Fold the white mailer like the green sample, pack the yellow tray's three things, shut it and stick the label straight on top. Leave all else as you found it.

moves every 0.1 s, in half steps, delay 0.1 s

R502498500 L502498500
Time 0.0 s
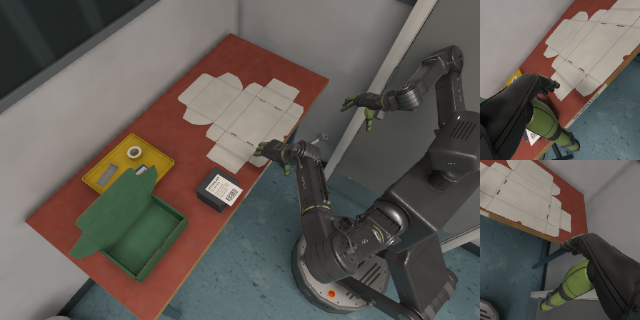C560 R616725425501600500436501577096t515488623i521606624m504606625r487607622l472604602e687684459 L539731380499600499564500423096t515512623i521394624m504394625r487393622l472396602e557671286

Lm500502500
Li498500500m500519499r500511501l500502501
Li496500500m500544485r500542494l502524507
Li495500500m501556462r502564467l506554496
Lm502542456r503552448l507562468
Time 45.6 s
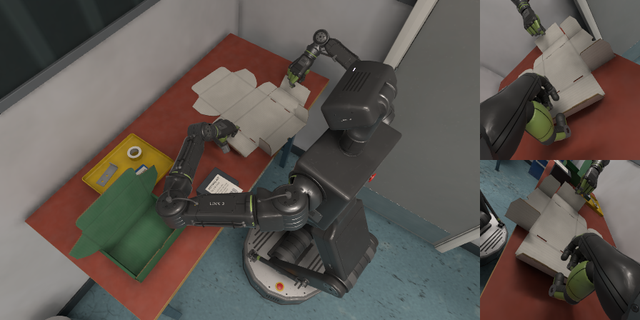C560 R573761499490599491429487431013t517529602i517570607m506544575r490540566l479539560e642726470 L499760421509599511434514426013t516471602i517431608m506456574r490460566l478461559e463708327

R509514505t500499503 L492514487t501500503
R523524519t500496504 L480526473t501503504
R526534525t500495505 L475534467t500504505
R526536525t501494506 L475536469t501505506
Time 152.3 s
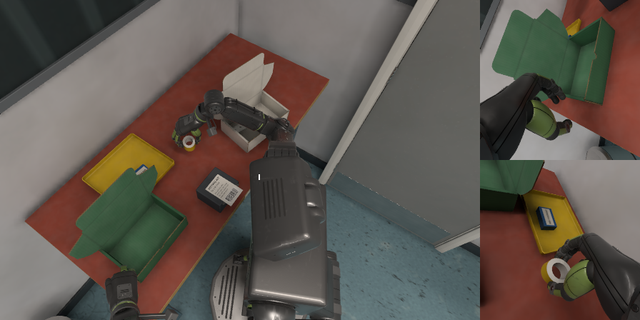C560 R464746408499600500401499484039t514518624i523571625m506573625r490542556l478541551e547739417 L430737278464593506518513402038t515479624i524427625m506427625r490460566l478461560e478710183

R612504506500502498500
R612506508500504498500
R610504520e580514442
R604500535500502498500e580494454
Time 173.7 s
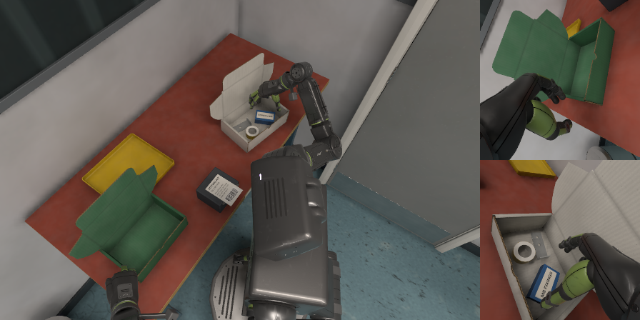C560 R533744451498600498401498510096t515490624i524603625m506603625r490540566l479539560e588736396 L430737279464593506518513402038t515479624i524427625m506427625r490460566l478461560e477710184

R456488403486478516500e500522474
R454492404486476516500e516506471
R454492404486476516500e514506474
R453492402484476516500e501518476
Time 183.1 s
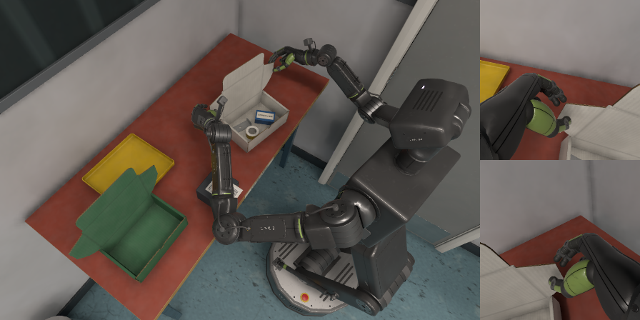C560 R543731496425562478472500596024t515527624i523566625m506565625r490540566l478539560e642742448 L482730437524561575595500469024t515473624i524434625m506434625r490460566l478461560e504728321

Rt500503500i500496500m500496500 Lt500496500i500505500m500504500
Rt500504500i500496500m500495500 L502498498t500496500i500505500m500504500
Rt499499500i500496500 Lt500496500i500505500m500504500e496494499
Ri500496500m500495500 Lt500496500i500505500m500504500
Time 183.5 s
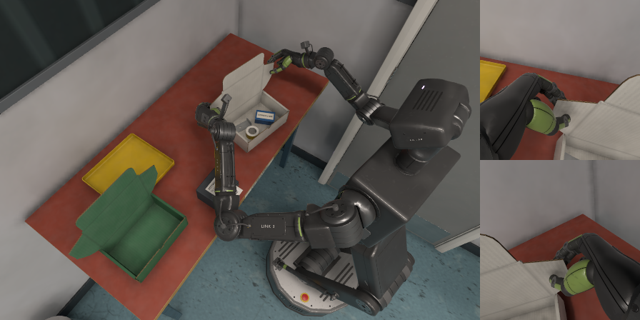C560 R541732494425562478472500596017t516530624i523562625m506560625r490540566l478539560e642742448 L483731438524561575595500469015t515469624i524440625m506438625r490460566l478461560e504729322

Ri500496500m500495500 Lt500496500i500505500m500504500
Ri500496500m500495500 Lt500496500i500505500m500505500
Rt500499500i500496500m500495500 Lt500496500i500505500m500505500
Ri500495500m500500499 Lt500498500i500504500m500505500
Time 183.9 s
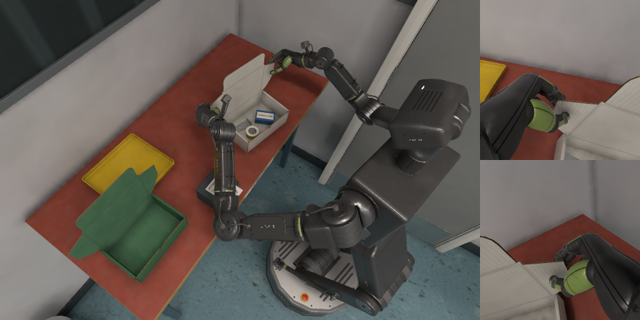C560 R541732494425562478472500596014t515528624i523557625m506555626r490540566l478539560e642742448 L483731438524561575595500469006t515465624i524445626m506443625r490460566l478461560e503728322

Ri500495500m500501499 Lt500497499i499502499m500501499
R503498495t500501500m500499499 Lt501490497i499503498m499504498r500500498l501499498
R503496495t501506499i500499499m500496499r500500499l501500499 Lt502484494i498506497m499506496r500500497
Rt501512497i499498498m499492498r500500497l501500497 Lt502484494m499507496l501500497
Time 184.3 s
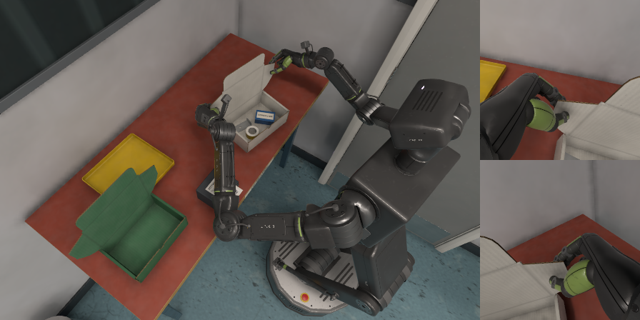C560 R541732494424562478472500596011t515528624i524552625m507555625r490540566l478539560e642742448 L483731438524561575595500469001t515463624i523449625m506444625r490460565l479461559e503728322

Rt502517495i499496497m499491496 Lt502484494i498507497m500509495r500500497l501500497
Rt501514496i499496498m499492496r500500497l501500497 Lt502485495m500509496r500500497
Rt501509497r500500497l501500497 Lr500500497l500500498
Rt501510497i499497499m499491496r500500497 Lr500500497l500500498
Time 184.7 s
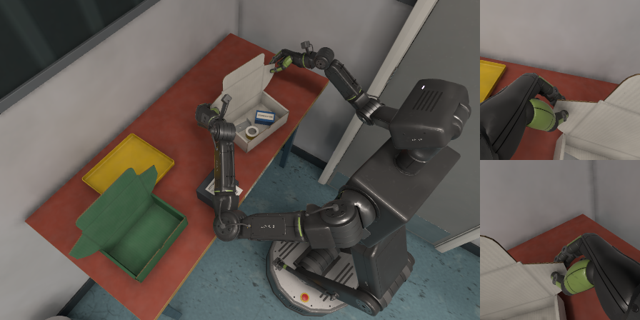C560 R541732494425562478472500596000t515535623i523549623m506552625r490540563l479539557e642742448 L483731438524561575595500469000t515462624i523450625m507445625r490460562l479460556e503728322

Rr500500497l500500498
R507498491498502502500t502512496i499496499m499490495r500500497l500500498 L507496493r500499497l500499498
R513498480l500500498 L520496485500498500500
R516498469500508500500 L532498481502492500500
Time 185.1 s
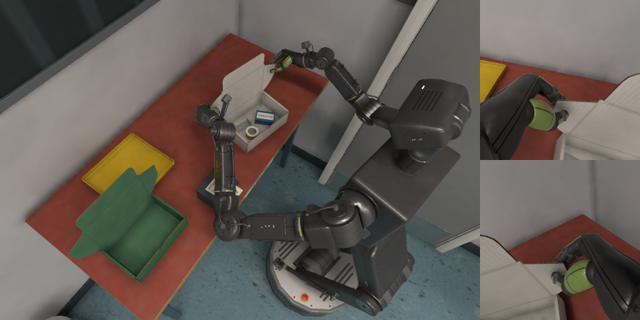C560 R542732493424561478473500596000t515535623i522548623m505551625r491540559l479539554e643743447 L484731438524562575595500469000t515461624i523449625m507445625r491459559l479460553e503728321

R515498463500520502500r500501498l500501498 L538498484504480499500r499499498l500499498
R508500458499530506500 L541498490506470499500
R500500460497534508500 L542500498506468497500
R494500460497534508500t504510497i499496498m501489494r499501499l500501499 L543500504506466497500t505489496i498509497m498510495r500498499l500499499
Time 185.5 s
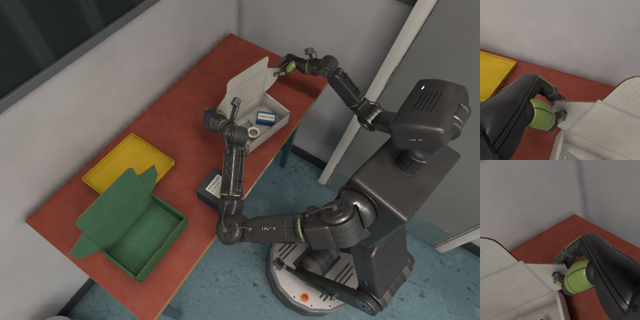C560 R545732487420559492489499599000t513537622i523549624m504551625r491540557l479540552e643750441 L489730434511559580599501486000t512459623i523448625m507444625r490458556l478459551e507734322

R489500463499534506500 L542500510506466499500
R487500466499536506500i498493497m500491496r499502499 L538502513508466501500t505490496i498512495e532524556
R487500467499536506500i498492497m499493497l500501500e458516464 L535504515506466501500m500507497e533520558
R486502470501534506500e464506477 L535504517506466501500e535516564
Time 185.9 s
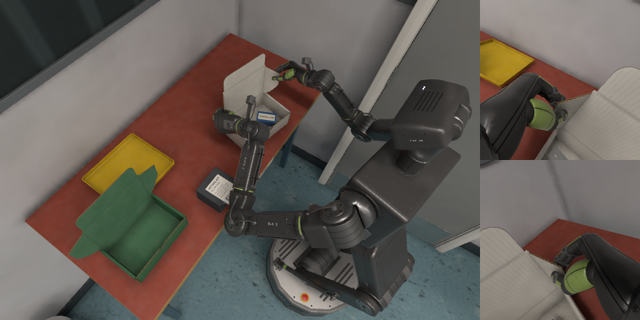C560 R544731482417556510512500599000t516536623i523551624m507549624r490541556l478541551e637754434 L494730435492555583600501509000t514460623i524447626m506447624r490457556l478458551e512739329

R482502472501534506500e464498487 L533502519506464501500t503486495i496511495m500503498
R484504472501532506500e469494492 L533504515508466503500i496510496
R489506467501528506500t499513496m498494497r500501500e477494495 L533510507515472506500i496512495
R499512464501520504500e494496503 L534518495522480509500
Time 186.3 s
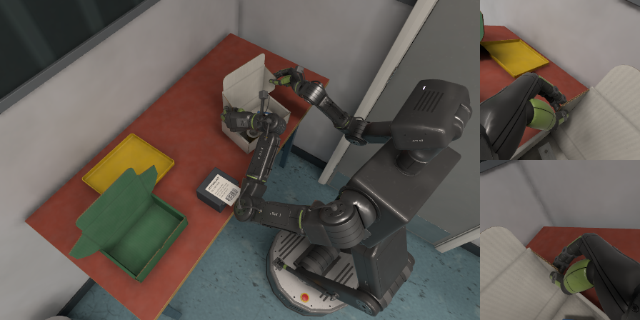C560 R542732477421551534540500592000t517535623i522551625m507549624r490542556l478542551e629754430 L500730437467549581593501537000t516461624i524445626m506448623r490457556l478458551e521743343

R509520464500508502500e512504502 L532526483526488512500
R515526467500500500500e523514495 L531534479528494514500
R518530469e527518488 L531540477530496514500t501487495m500504499
R514534472e525522478 L529542480530496514500e541548462
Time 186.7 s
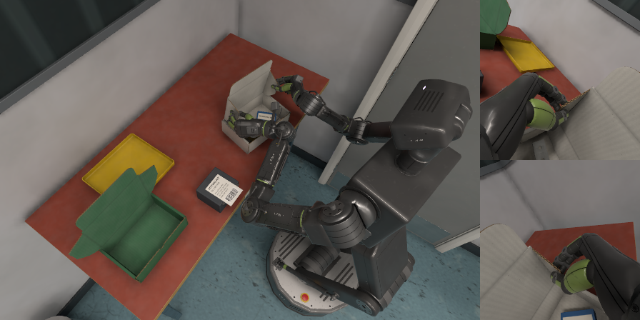C560 R545734472423549541547500588000t516535623i522551625m506549625r490543556l478542551e632755430 L504734434456531584589501546000t517461624i524446626m506447624r490457556l478458551e525748339

R512538474e524524470 L526546482529496516500t500487495i497515494e545546463
R507532481t499511496 L520538487522498513500e532530473
L512522496i496513495
Li495511495
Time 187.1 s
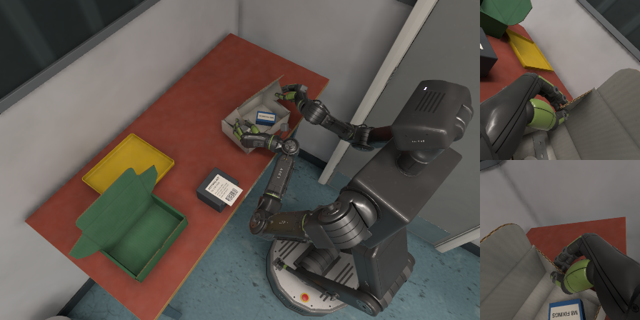C560 R550741468423549540546500589000t516535623i522551625m506549625r490543556l478542551e637759426 L509740429451508587587500549000t517461624i526446626m506447624r490457556l478458551e532756332

Ri498490495m500495497 Lt499487495i495512495
Li497514494
hold
R493502495t499506498i500495498m500497499 Lt500480491i497517492m499507496
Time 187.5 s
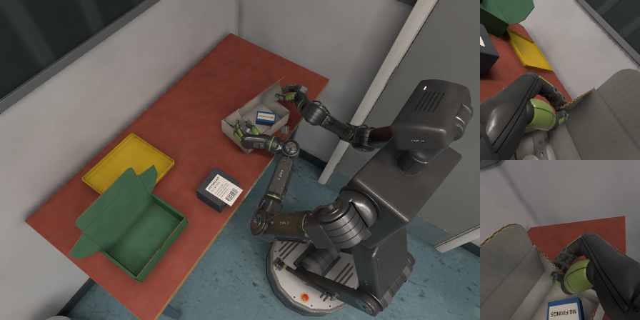C560 R550741468423550540546500589000t516535623i522551624m506549624r490543556l478542551e638760426 L509741429451506587587500549000t517461624i524447626m506447624r490457556l478458551e532757332

Rt499500500i500500501m499500500 L502504502t500477490i495518492m499508496
Rt500498500i500502500m500502500 L500504500m499508496
Rt500496500i499504500m500504500 L502500500t498476489
R511498490500490500500t499489500i499510499m500517500r500499502l500499501 L504500499t498475489
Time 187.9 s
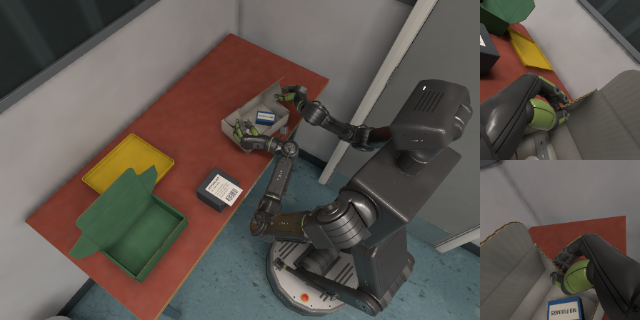C560 R549742467423550540546500589004t516533623i523554625m506550624r490543556l478542551e638760426 L508741429451507587587499549000t519461624i529449625m506448624r490457556l478458551e532757331

R534490481500478500500t499478501i502527499m500529500r500500504l501498505 L504500499i491516492m500506497
R551478474502468500500t499468501i501537498m499535500r500499504l500499503 L504500499
R553468476506464497500i500537497m500529501r500497504l501499506
R542462482509464493500t500487500i500517500r500497504l500499504e571474542 Lt500477489i497518491
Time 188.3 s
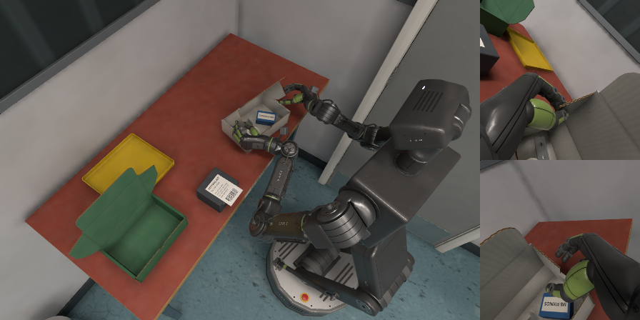C560 R556739463418550526530499595062t515508625i524586625m506582625r490542560l478540555e647760427 L508741429451507587587500549000t517460624i521448625m507447624r490457556l478458551e532757331

R529456490512468488500i500502501r500499504e552464551
R520448495516470488500r500501503l500500502e536458551
R514446498518472485500r500500502l501500501e528456551
R510444499520472485500r500500502e521452549
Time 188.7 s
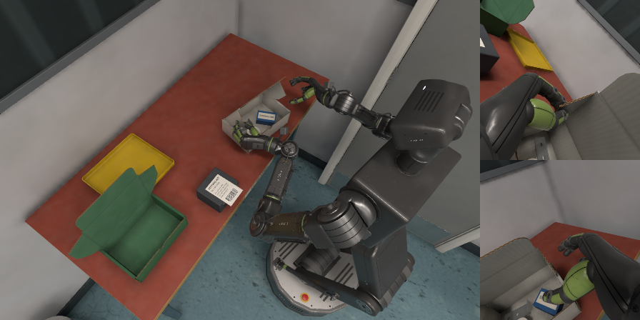C560 R562730460418555512506488599079t515500625i523595625m506594626r490540565l478540559e660753437 L508741429451507587587500549000t517460624i523448625m507447624r490457556l478458551e532757331

R508442499520472485500e519450550
R508442497522474487500 Lt499477490
R501444494524474486500
R492446487527476488500
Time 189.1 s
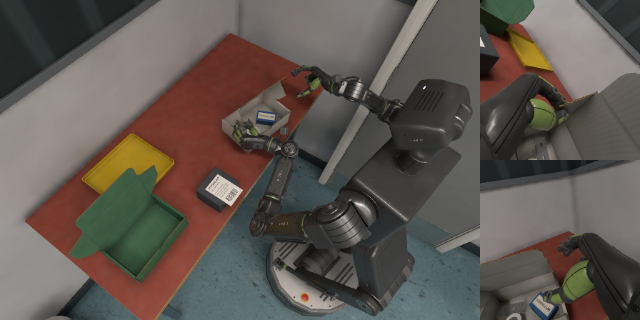C560 R563717460423564505481471594079t515500625i523594625m506594626r490540566l479539559e663740449 L508741429451507587587500549000t517461624i523448625m507447624r490457556l478458551e532757331

R481448481529480492500
R470450472532482495500
R459454466532484499500
R454458462533486501500
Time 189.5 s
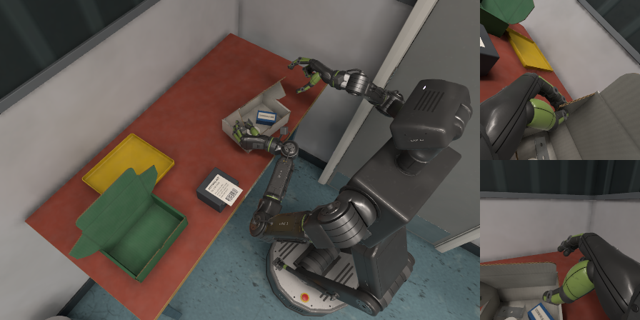C560 R557707455425566509467452581079t515500625i523594625m506594626r490540566l479539559e656735454 L508741429451507587587500549000t517461624i523448625m507447624r490457556l478458551e532757331

R452460462535488501500
R452460462536488501500e449480509
R452458462535486501500 Lt498477489i496517492
R454460462535486501500
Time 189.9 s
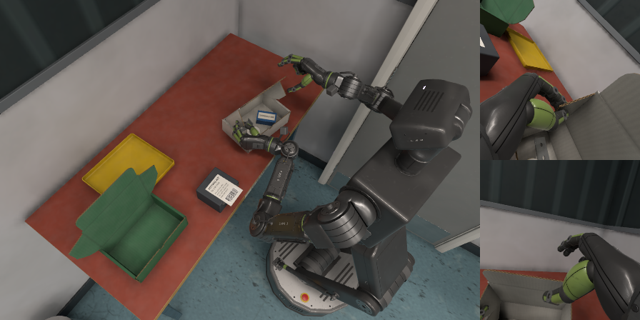C560 R548699449424563518461435565079t515500625i523594625m506594626r490540566l479539559e648732455 L508741429451507587587500549000t517461624i523448625m507447624r490457556l478458551e532757331

R452462462535488503500
R446468461535486505500
R440476462533486507500
R432486461532486512500e458502488
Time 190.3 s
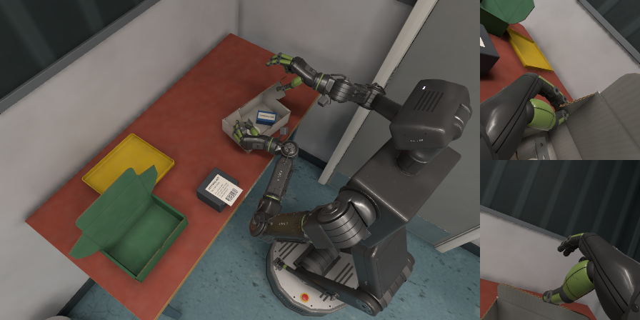C560 R534691440420554526457418539079t515500625i523594625m506594626r490540566l479539559e635729455 L508741429451507587587500549000t517461624i525449625m507447624r490457556l478458551e532757331

R424494463531486516500e459510482
R418500463529486518500e458518476
R418504463529484518500 Li494516492m499506497
R437504471522488513500
